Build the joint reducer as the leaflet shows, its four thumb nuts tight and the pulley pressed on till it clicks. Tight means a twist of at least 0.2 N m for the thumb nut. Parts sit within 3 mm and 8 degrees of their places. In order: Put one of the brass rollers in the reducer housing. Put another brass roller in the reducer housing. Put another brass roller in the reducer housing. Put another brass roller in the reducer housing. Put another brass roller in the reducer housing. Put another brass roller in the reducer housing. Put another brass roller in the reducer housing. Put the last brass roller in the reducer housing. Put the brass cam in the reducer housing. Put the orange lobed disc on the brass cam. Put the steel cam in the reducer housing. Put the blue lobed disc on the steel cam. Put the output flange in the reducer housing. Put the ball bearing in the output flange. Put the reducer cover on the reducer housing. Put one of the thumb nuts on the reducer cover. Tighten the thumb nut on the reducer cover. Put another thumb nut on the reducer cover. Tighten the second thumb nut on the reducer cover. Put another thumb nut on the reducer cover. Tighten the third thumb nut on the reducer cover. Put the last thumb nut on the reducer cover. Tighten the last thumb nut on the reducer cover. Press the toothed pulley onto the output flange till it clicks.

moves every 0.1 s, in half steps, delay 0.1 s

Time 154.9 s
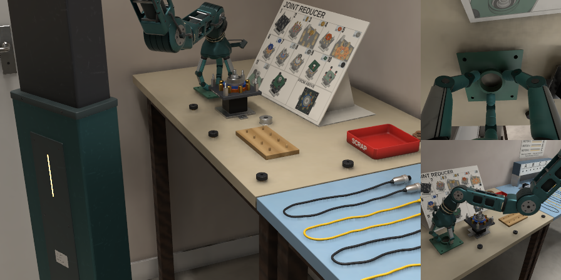C522 R501646732501600500484500401048t500468652i529517652m472516652e469589655

R502412487
R507406470
R515420444500502500500
R522438421
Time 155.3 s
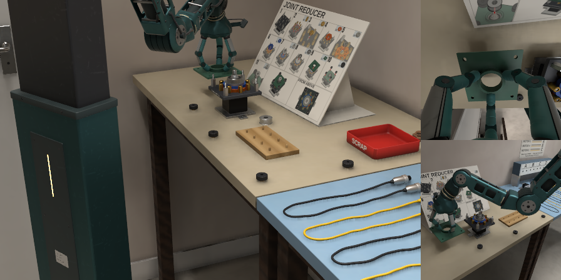C522 R502629729501600500484501401048t500468652i529517652m472516652e470589654

R526454407499502502500i483491494m516492494
R528460401499502502500i483492494m516492494
R528462401497502500500i483492494m516492494
R529466402497502500500i483492494m516492494
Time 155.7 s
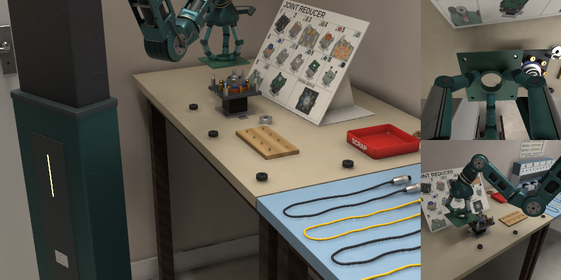C522 R507617710501600501483501402048t500468652i529517652m472516652e471593645

R526480409i482492494m516492494
R522494424497502500500i482492494m516492494
R514516455i482492494m516492494
R504530485i482492494m516492494
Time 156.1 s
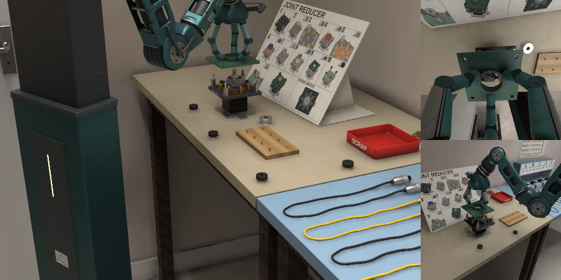C522 R512613692501600501482501402048t500468652i529516652m472516652e471595636

R501522498i482492494m516492494
R499508502i482492493m516492494
Ri482492493m517492494
Ri482493493m517493494
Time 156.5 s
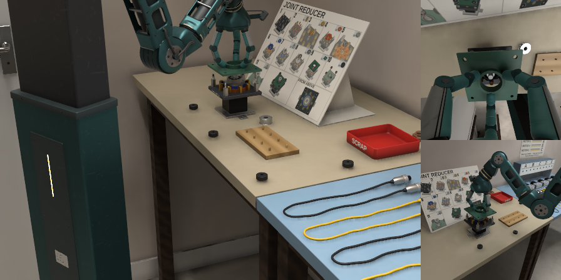C522 R513617688501600500481500402048t500468652i529516652m472516652e469596634

R501498498i482493493m517493494
R501506498i482493493m517493494
R500516500502500501500i482493493m517493494
R499520502i482493494m517493494
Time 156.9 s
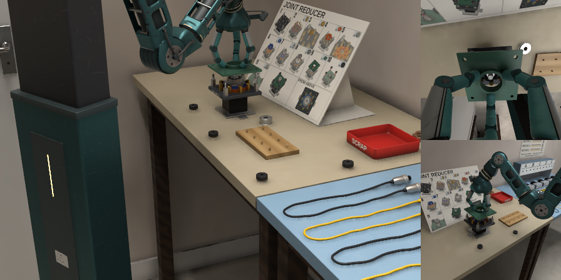C522 R513618688501600500481500402048t500468652i528516652m472516652e469596633

R502518501i482493494m517493494
R500512500i482493493m517493494
R500508500i482493493m517493494
R500508500i482493493m517493494
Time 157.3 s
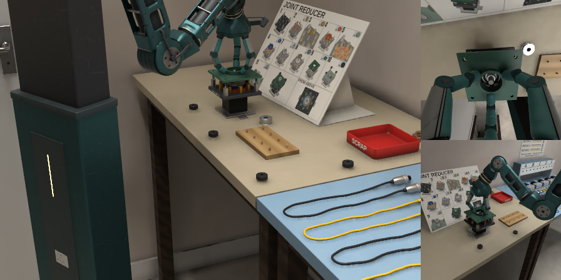C522 R513622688500600500481500402048t500468652i528516652m472516652e468597632

R500508500i482493493m517493494
R500508500i482494493m517493494
R500506500i482494493m517493494
Ri482494494m517493494
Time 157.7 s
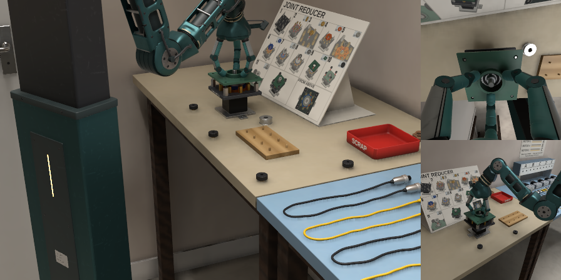C522 R513624689500600500481500402048t500468652i528516652m472516652e467597631

Ri482494494m517493494
Ri482494494m517493494
Ri482494494m517493494
R498500499i481494494m517494494
R498502499i481494493m517494494
R500506500i481494493m517494494
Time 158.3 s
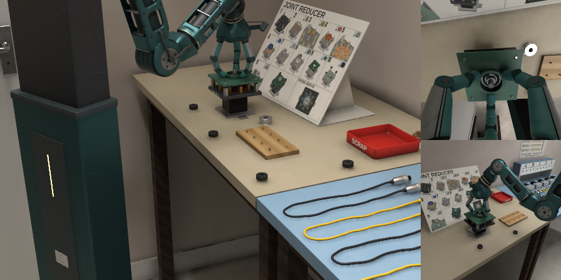C522 R513625688500600500481500402048t500468652i528516652m472516652e467597631

R500508500i481494493m517494494
R500506500i481494493m517494494
Ri481494493m517494494
R500500500i481494494m517494494
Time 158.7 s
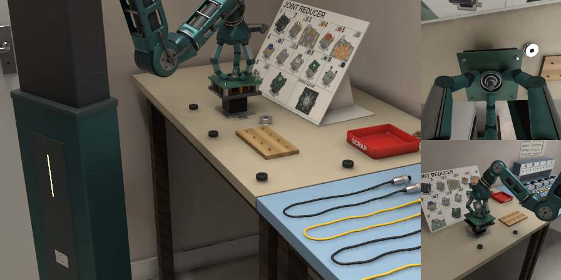C522 R513626689500600500481500402048t500468652i528516652m472516652e466597631

Ri481494494m517494494
Ri481494494m518494494
Rt500510497i486496496m513495496
Rt500503499i495499499m505498499
Rt500499500i501500500m499500500
R500498500t500499500
Rt500499500i501501500m499501500
R500496500t500498500i502501500m498501500
Rt500494500i505503500m495503500
R498490499t500493500i505503500m494503500
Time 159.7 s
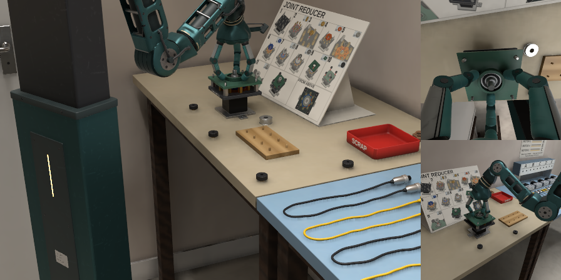C522 R513626689500600500481500402053t500466653i531518652m470517652e466597631

R498484499
R500478500500502500500
R499472502500504500500
R486468505500504500500
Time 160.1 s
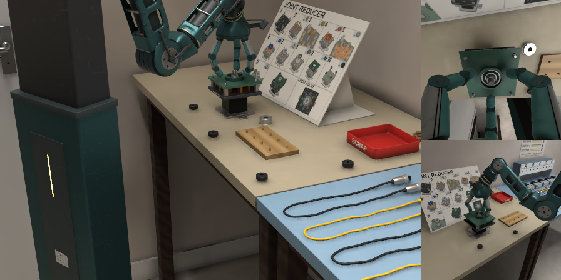C522 R513623688500600500480500402066t500459653i536521652m465520652e467597632

R468468506500504500500
R442484511500498500500
R418506518500492500500
R409522521500490500500
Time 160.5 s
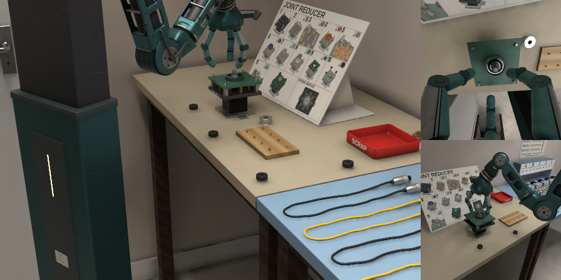C522 R506617690501600501479501402066t500459653i536521652m464521652e465597632

R410532519500492500500
R425552516
R446572512500502503500
R471578505500508503500
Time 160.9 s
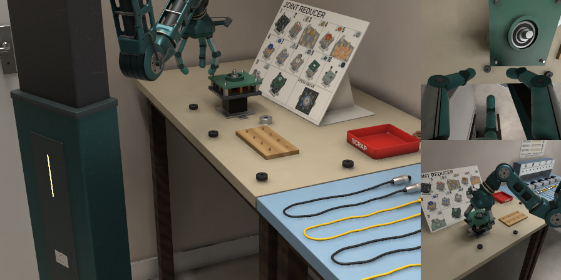C522 R487624694501600500484501401066t500459653i536521652m464521652e456599626

R490574503502512501500
R499558502501512498500
R502540501501508498500
R500520500
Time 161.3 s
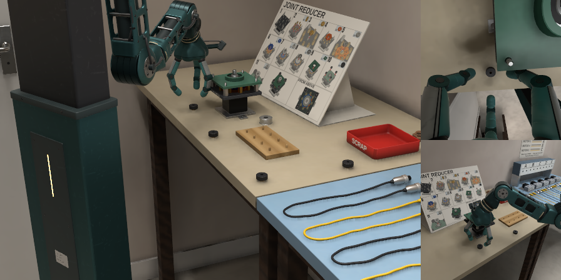C522 R484639695500600500478500402066t500459653i536521652m464521652e453599620

R501506498
hold
R500500500
Rt500503500i498499500m502499500
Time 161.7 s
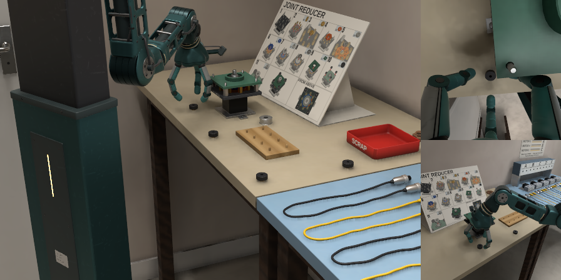C522 R484643695501600501476501403066t500459653i536521652m464521652e452600619

Rt500509500i493496500m507496500
Rt500512500i490494500m510494500
Rt500511500i490494500m510494500
Rt500504499i496498499m504498499
Rt500511496i486492495m514492495
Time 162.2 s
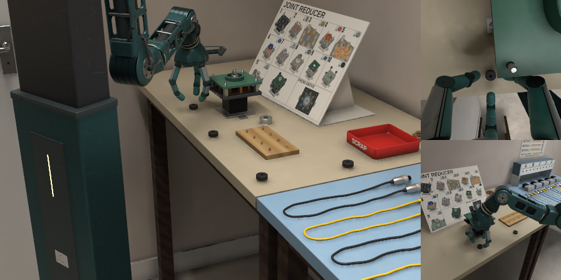C522 R484643695501600501476501403048t500469653i528516652m472516652e452600619

Rt500502500i497498500m503499500
Rt500507498i491495497m509495497
R500502500t500497502i504502502m496502502
R499514502499500502500
